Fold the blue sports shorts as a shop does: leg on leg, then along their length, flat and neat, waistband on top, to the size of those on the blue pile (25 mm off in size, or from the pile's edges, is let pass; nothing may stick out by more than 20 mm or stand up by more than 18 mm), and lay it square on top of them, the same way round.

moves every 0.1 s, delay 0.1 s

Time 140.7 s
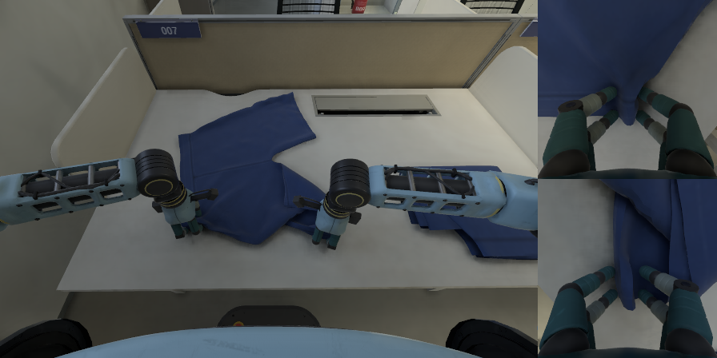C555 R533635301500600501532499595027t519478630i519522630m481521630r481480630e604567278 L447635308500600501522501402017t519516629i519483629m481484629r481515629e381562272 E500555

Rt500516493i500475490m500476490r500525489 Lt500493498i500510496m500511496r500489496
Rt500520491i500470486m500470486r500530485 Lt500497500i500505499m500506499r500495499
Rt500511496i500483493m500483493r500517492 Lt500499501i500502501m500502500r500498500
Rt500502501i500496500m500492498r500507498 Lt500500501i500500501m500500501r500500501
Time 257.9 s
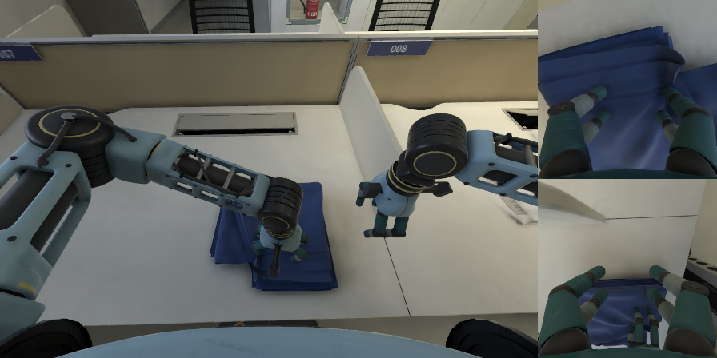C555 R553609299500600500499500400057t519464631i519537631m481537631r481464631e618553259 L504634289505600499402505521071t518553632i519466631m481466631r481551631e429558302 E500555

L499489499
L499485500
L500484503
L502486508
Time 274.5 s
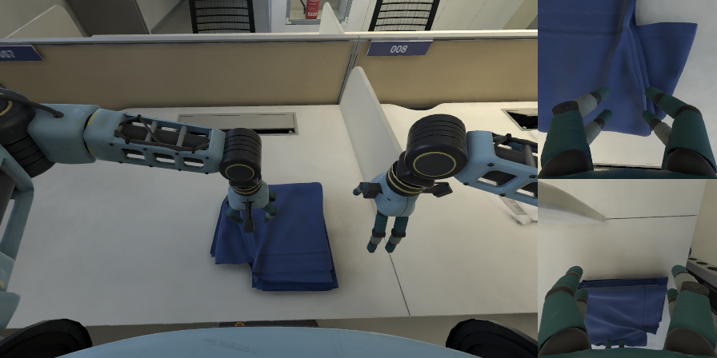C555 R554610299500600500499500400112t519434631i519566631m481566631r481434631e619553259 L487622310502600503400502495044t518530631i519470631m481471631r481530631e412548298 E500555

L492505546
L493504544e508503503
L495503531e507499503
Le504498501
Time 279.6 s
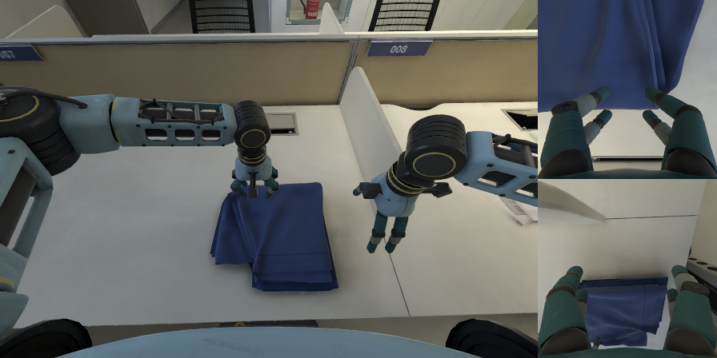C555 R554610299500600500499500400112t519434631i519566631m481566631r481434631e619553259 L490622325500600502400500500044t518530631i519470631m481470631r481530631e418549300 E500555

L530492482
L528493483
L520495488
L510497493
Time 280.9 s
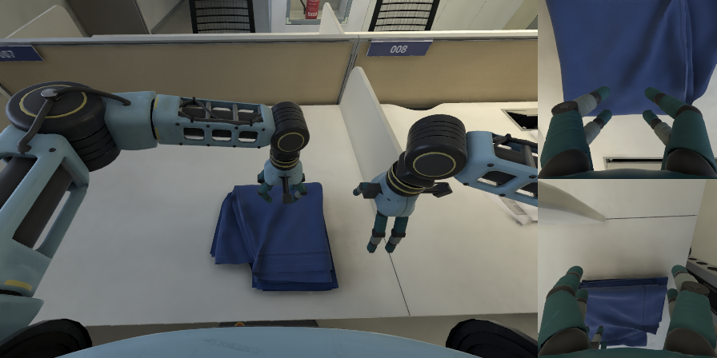C555 R554610299500600500499500400112t519434631i519566631m481566631r481434631e619553259 L506620321499600501400499498044t518530631i519470631m481470631r481530631e434550303 E500555

L530505514501497499500
L529507514501497499500e536507497
L526509512501497499500e534506496
L522515510
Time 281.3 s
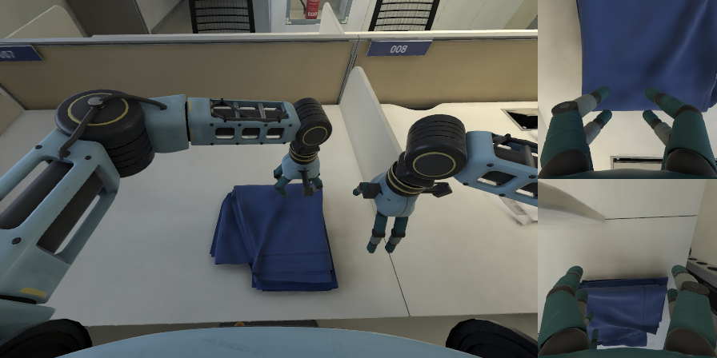C555 R553610299500600500499500400112t519434631i519566631m481566631r481434631e618553259 L517622326499600501400499495044t518530631i519470631m481470631r481530631e445552302 E500555

L517518507
L510520504
L505519501
L501516500
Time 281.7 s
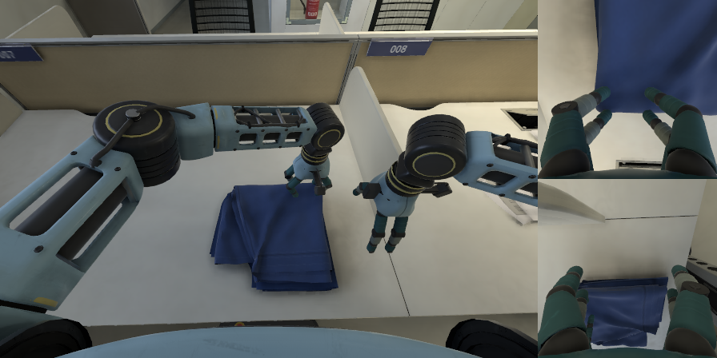C555 R553610299500600500499500400112t519434631i519566631m481566631r481434631e618553259 L523628329500600501400500493044t518530631i519470631m481470631r481530631e453556301 E500555

L499513499
L499510500
L499508499
L499507499
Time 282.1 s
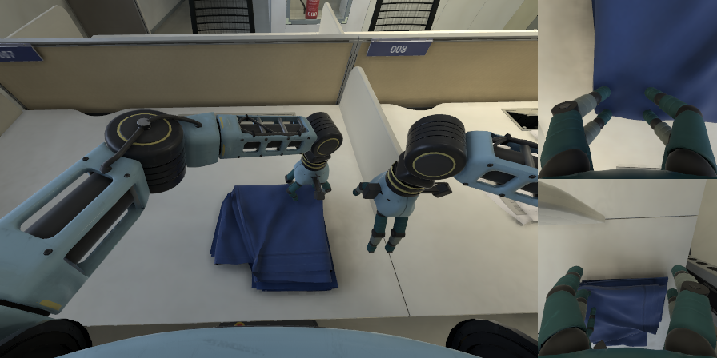C555 R553610299500600500499500400112t519434631i519566631m481566631r481434631e618553259 L524633329500600502400500493044t518530631i519470631m481470631r481530631e455558300 E500555

L499505498
L499504499
L499503499
hold
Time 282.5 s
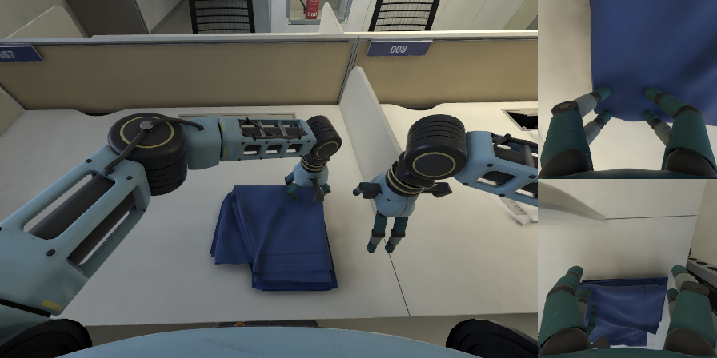C555 R553610299500600500499500400112t519434631i519566631m481566631r481434631e618553259 L524634329500600502400500493044t518530631i519470631m481470631r481531631e455559300 E500555

Lr500499500
Lt501500501
Lr500498500
Li500499500m500500499
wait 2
L500499499
L500496499r500497500
L499490499m500500501
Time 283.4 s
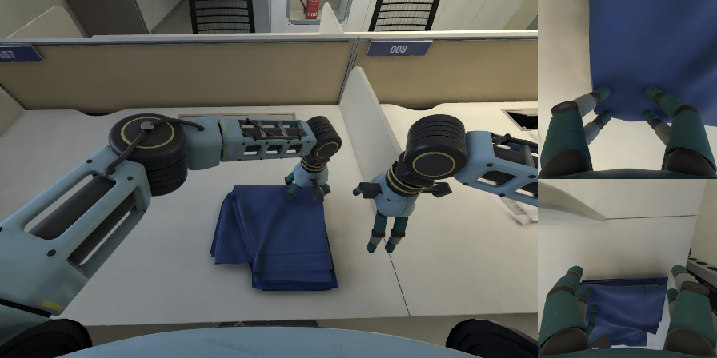C555 R553610299500600500499500400112t519434631i519566631m481566631r481434631e618553259 L524635329500600502400500493044t519530632i519470631m481470630r481531631e455559300 E500555

L499486499t499500499
L499481499
L499479499r500501500
L499483499
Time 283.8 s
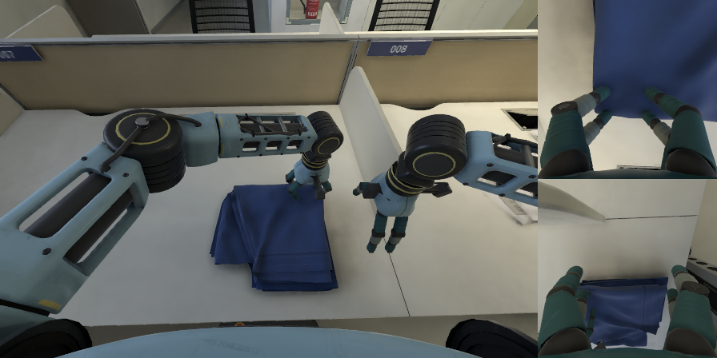C555 R553610299500600500499500400112t519434631i519566631m481566631r481434631e618553259 L524631329500600502400500493044t518530631i519470631m481470631r481529631e454558300 E500555

hold
hold
hold
hold
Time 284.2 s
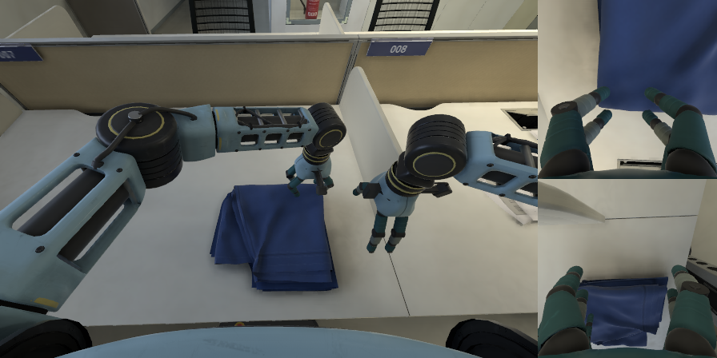C555 R553610299500600500499500400112t519434631i519566631m481566631r481434631e618553259 L524627329500600502400500493044t518530631i519470631m481470631r481530631e453556301 E500555

L494491489t500512500i500488500m500488500r500513500e493492503
L489483478501500500500t500524500i500476500m500476500r500524500e482485505
L485480468502501500500t500533500i500466500m500466500r500534500
L482484462504502500500
L481491457505502500500i500485499
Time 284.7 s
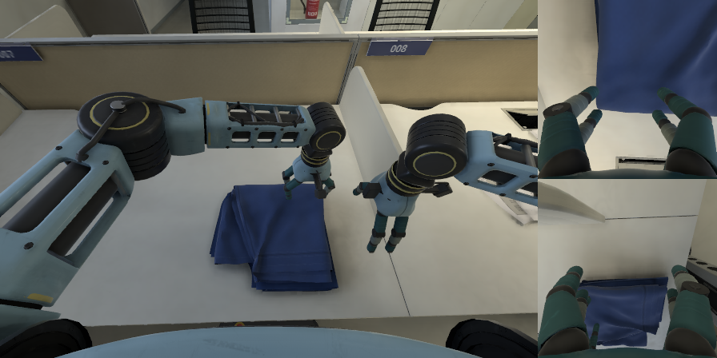C555 R553609299500600500499500400112t519434631i519566631m481566631r481434631e618553259 L521622324500600503400500493087t518553632i519449632m481450632r481550632e448552302 E500555

L480496455505503500500
L480500453505503501500
L480501453504503501500e487490500
L481502452
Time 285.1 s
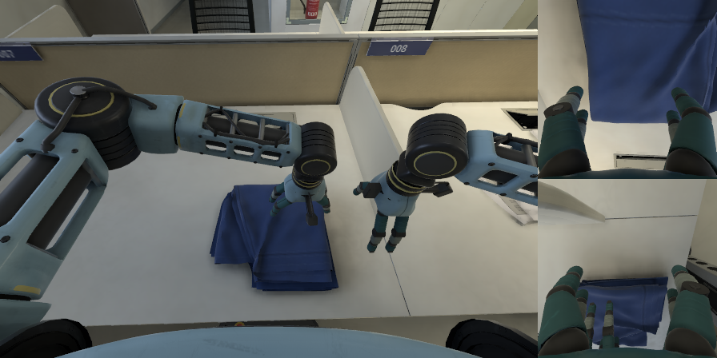C555 R553609299500600500499500400112t519434631i519566631m481566631r481434631e618553259 L515620310501600510400501496112t518566631i519434631m481434631r481566631e440548303 E500555

L481503453
L481505453
L481505453
L482506453
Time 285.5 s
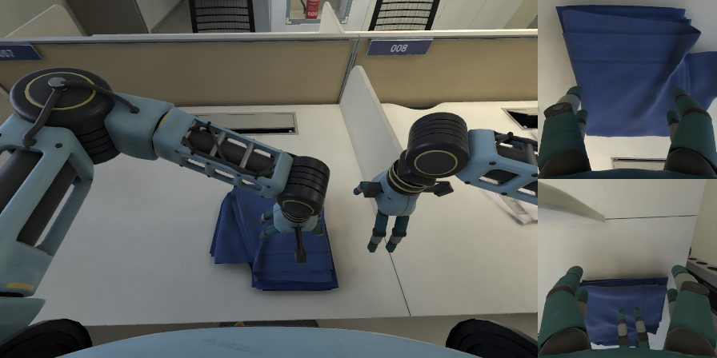C555 R553609299500600500499500400112t519434631i519566631m481566631r481434631e618553259 L509621295501599512400501498112t518566631i519434631m481434631r481566631e436545303 E500555

L483505455
L487504468
L493502482
hold
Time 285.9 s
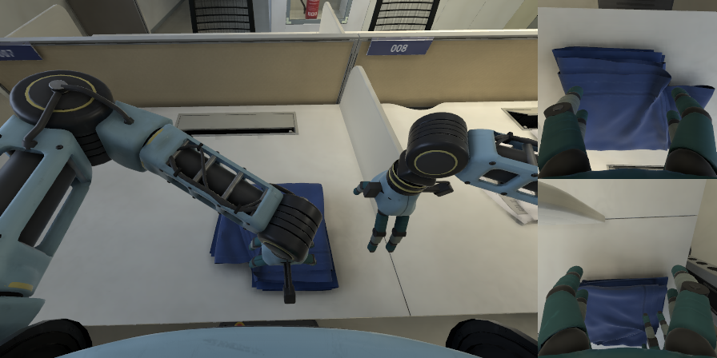C555 R553609299500600500499500400112t519434631i519566631m481566631r481434631e618553259 L504623281500599512400501498112t518566631i519434631m481434631r481566631e436546303 E500555

L499500498500500500500
hold
hold
hold
L501501500499504500500
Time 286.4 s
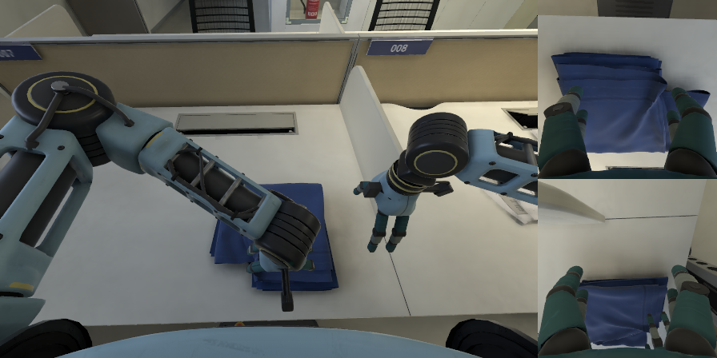C555 R553609299500600500499500400112t519434631i519566631m481566631r481434631e618553259 L503623280500599512400501498112t518566631i519434631m481434631r481566631e436546303 E500555

L502502501497508500500
L504502502496511500500
L504502503496512499500
L504502503496512499500
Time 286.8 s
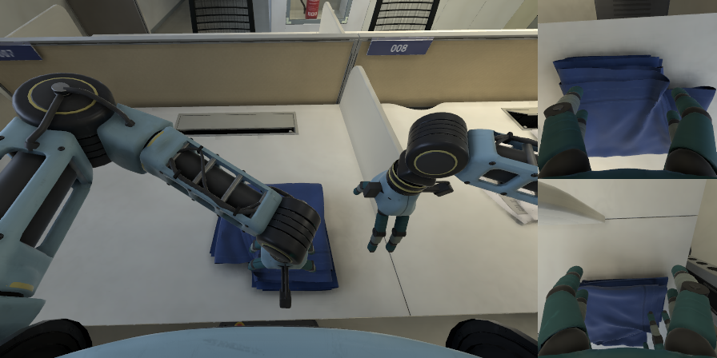C555 R553609299500600500499500400112t519434631i519566631m481566631r481434631e618553259 L504623280501600509400500506112t518566631i519434631m481434631r481566631e436547303 E500555

L504503503496512499500
L504503503496512499500
L504503503496512499500e499500500
L504503503496512499500
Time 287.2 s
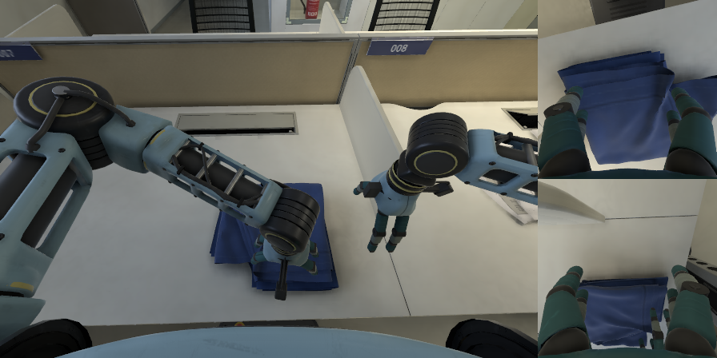C555 R553609299500600500499500400112t519434631i519566631m481566631r481434631e618553259 L506624281503600504402502520112t518566631i519434631m481434631r481566631e435548303 E500555

L503503503496512499500
L502506501
L500509500499504500500
L499511499
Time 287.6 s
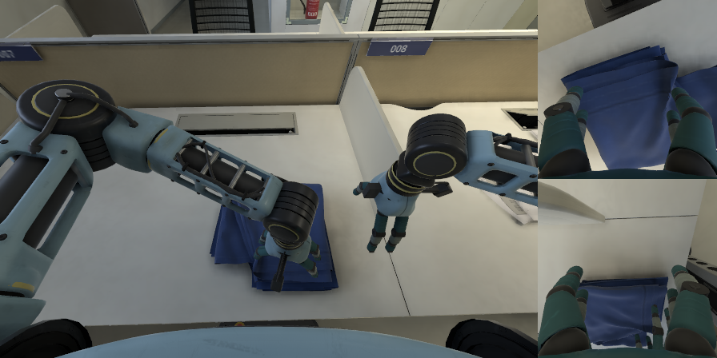C555 R553609299500600500499500400112t519434631i519566631m481566631r481434631e618553259 L507627282504600499405504532112t518566631i519434631m481434631r481566631e435549303 E500555

L499511500
L498510499
L498510499
L497510499
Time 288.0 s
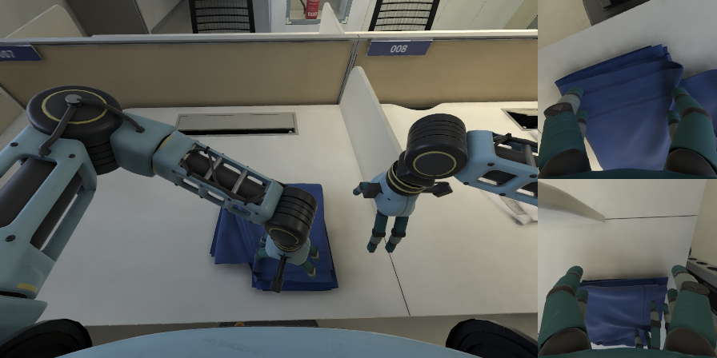C555 R553609299500600500499500400112t519434631i519566631m481566631r481434631e618553259 L507630282503600499405503532112t518566631i519434631m481434631r481566631e435551303 E500555

L497509499
L497508499
L498506499
L498505499
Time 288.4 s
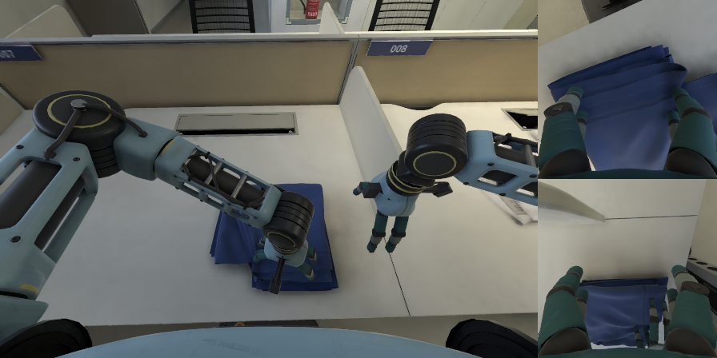C555 R553609299500600500499500400112t519434631i519566631m481566631r481434631e618553259 L506633282503600499405503532112t518566631i519434631m481434631r481566631e435553303 E500555

L499503499t501501501
hold
hold
hold
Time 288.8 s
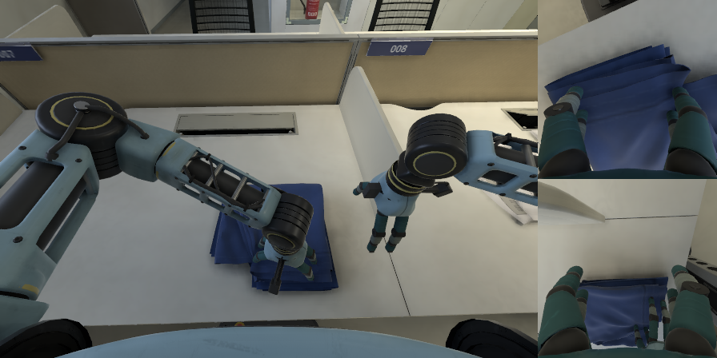C555 R553609299500600500499500400112t519434631i519566631m481566631r481434631e618553259 L506634282503600500405503532112t519567631i519434631m481434631r481566631e435553303 E500555

L499498499t500499500
L499495499
L499491499
L499487499
L499484499
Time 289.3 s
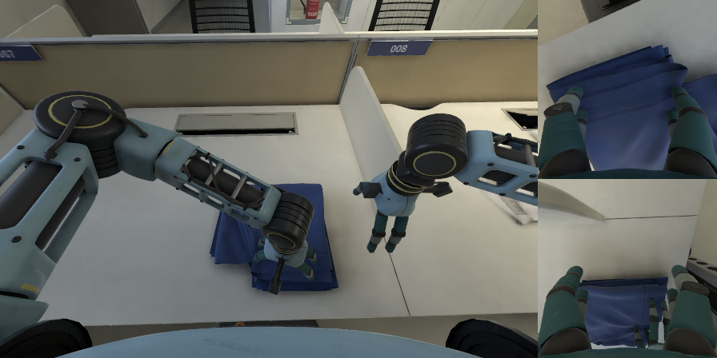C555 R553609299500600500499500400112t519434631i519566631m481566631r481434631e618553259 L506633282503600499405503532112t519566632i519434631m481434631r481566631e435553303 E500555

L499482499
L495481499
L491481497
L486484496501497500500
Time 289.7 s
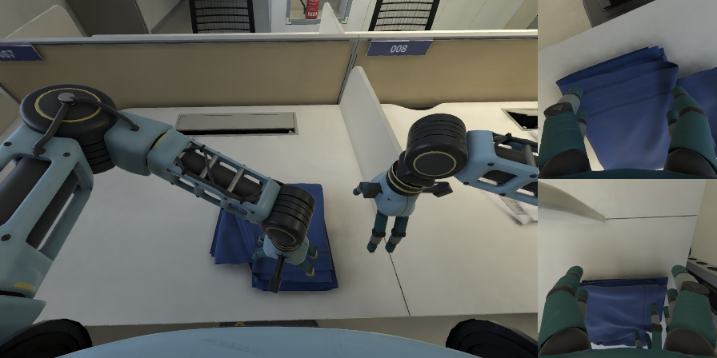C555 R553609299500600500499500400112t519434631i519566631m481566631r481434631e618553259 L506627282503600500405503532112t519566632i519434631m481434631r481566631e434550303 E500555

L484488494502492500500
L483492494504489500500
L482495493504488501500e489491499
L482496493504488501500
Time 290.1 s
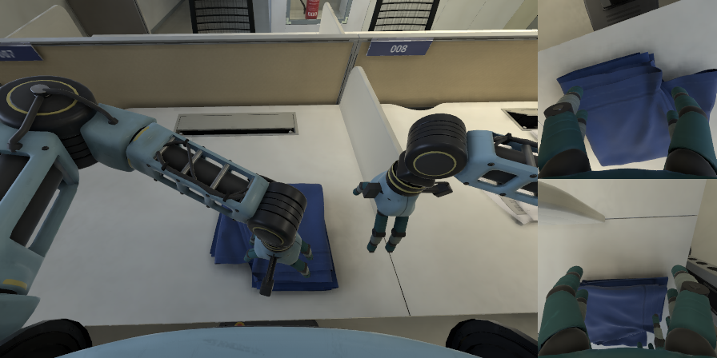C555 R553609299500600500499500400112t519434631i519566631m481566631r481434631e619553259 L501623281504600502403503526112t519566632i519434631m481434631r481566631e429547303 E500555

L482497493504488501500
L481498493504488501500
L481498493504488501500
L481498493504487501500
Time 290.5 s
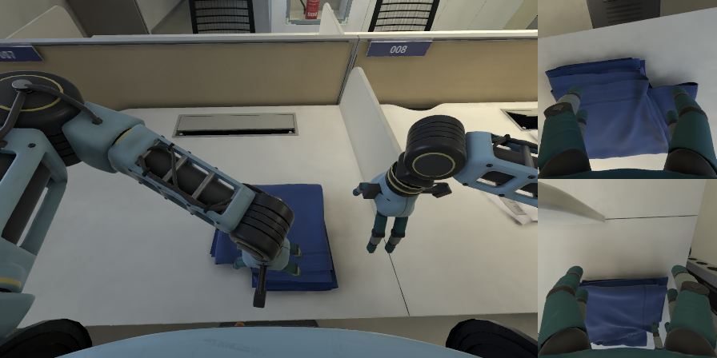C555 R553610299500600500499500400112t519434631i519566631m481566631r481434631e619553259 L495623279502600507401501512112t519566632i519434631m481434631r481566631e426545302 E500555

L483497493504488500500
L488498495503492500500
L493499497
hold
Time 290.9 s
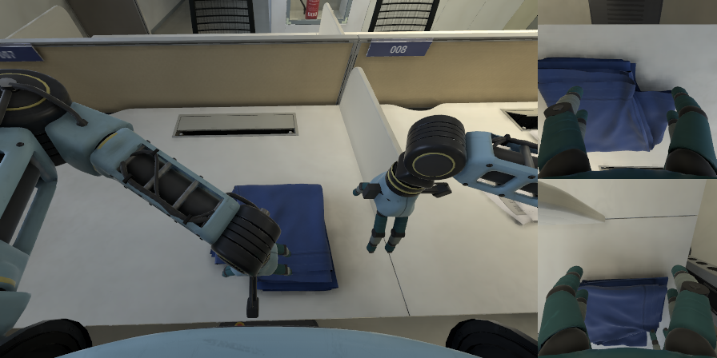C555 R554610299500600500499500400112t519434631i519566631m481566631r481434631e619553259 L490622278501599512400501499112t519566632i519434631m481434631r481566631e423545302 E500555

hold
hold
R499497500 L489495512
R499494500 L479490524
R499492501 L471486534
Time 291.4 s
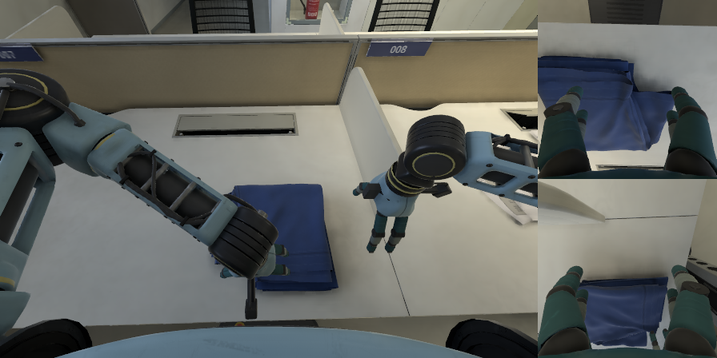C555 R553610299500600500499500400112t519434631i519566631m481566631r481434631e618553259 L489622278500599512400501498112t519566632i519434631m481434631r481566631e422544301 E500555

R499491501 L468485536
R500491501 L466486535
R500491500 L465487534
R500491500 L462489531
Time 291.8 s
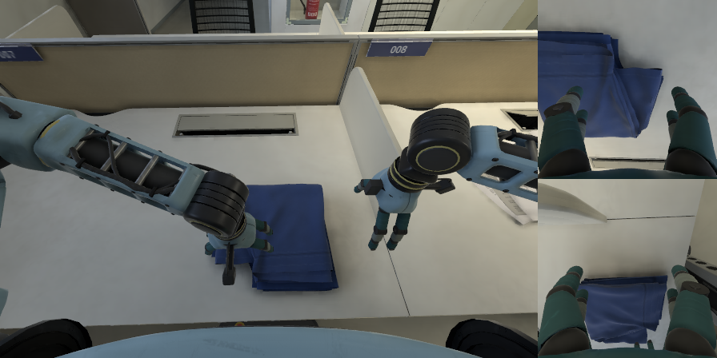C555 R554607299500600500499500400112t519434631i519566631m481566631r481434631e619552259 L480617290501599512400501498112t519566632i519434631m481434631r481566631e407541295 E500555

R500491501 L459490528
R500491501 L456491525e462496467
R500491501 L455492523
R500491500 L454493522
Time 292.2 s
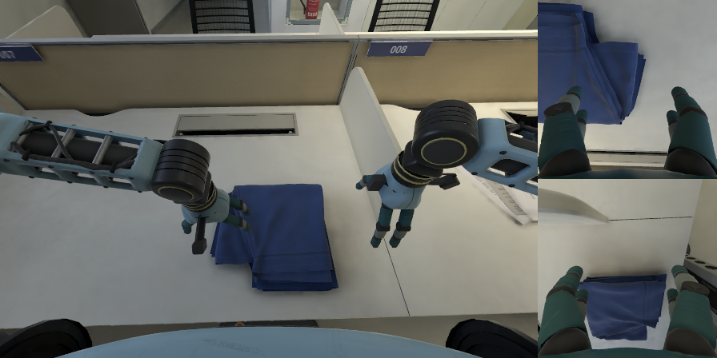C555 R554604300500600500499500400112t519434631i519566631m481566631r481434631e619551259 L467614300501599512400501498112t519566632i519434631m481434631r481566631e392539285 E500555

R500491501 L454494519
R500491500 L452495517
R500491501 L451496514
R500491501 L450496512
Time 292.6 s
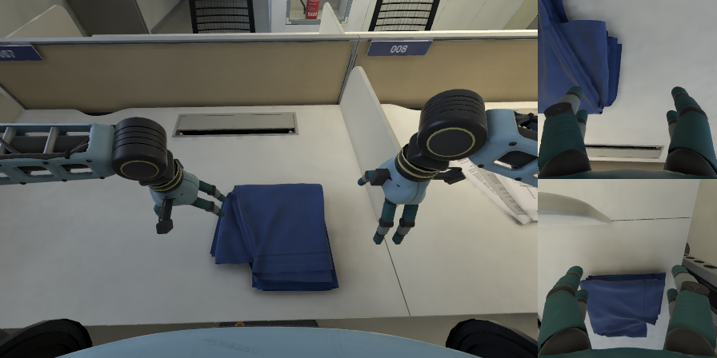C555 R554601300500600500499500400112t519434631i519566631m481566631r481434631e619551260 L452611307501599512400502498112t519566632i519434631m481434631r481566631e381540273 E500555

R500492501 L450497510
R500492501 L449497509
R501492501 L452498508
R501494500 L466498505
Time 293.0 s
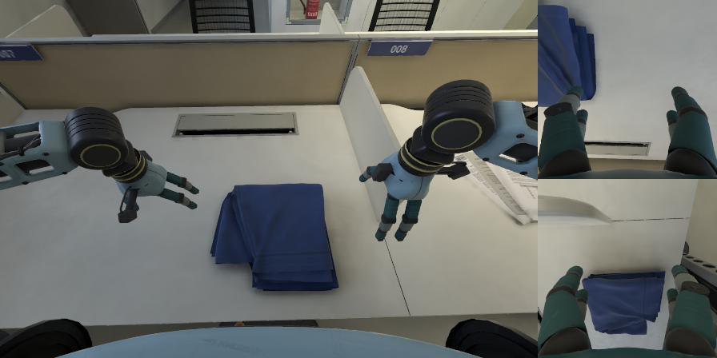C555 R554598301500600500499500400112t519434631i519566631m481566631r481434631e619550260 L435610312502599512400502498112t519566632i519434631m481434631r481566631e374544260 E500555

L481499502
R500499499
L499499500500499501500
hold
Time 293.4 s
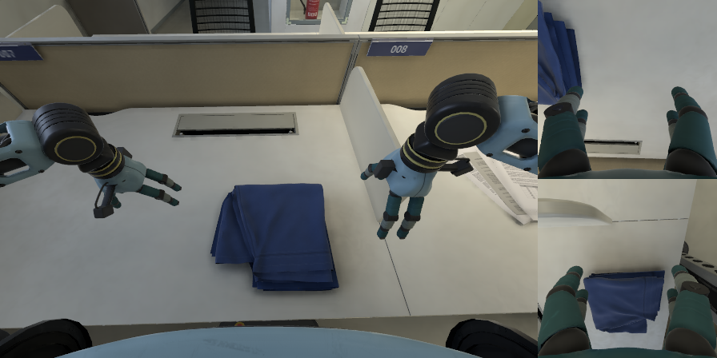C555 R554597301500600500499500400112t519434631i519566631m481566631r481434631e619550260 L426610313501599512400501498112t519566632i519434631m481434631r481566631e371546253 E500555

hold
hold
hold
hold
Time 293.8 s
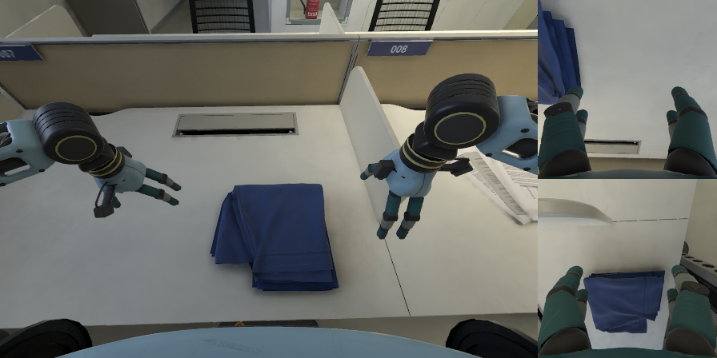C555 R554597301500600500499500400112t519434631i519566631m481566631r481434631e618550260 L426610314501599512400501497112t519566632i519434631m481434631r481566631e371546254 E500555

R501500499 L501499499
hold
hold
L501500499
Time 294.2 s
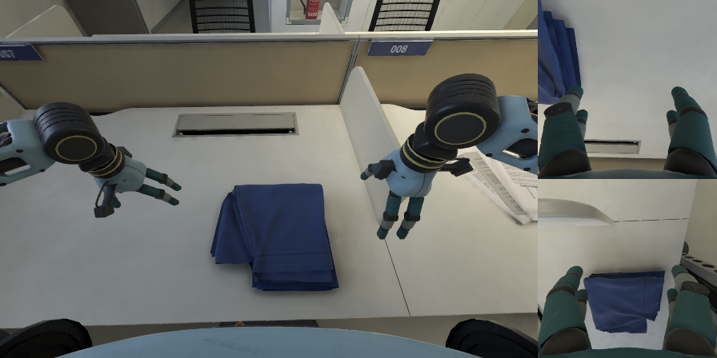C555 R554597301500600500499500400112t519434631i519566631m481566631r481434631e619550260 L426609314501599512400501497112t519566632i519434631m481434631r481566631e371546254 E500555

hold
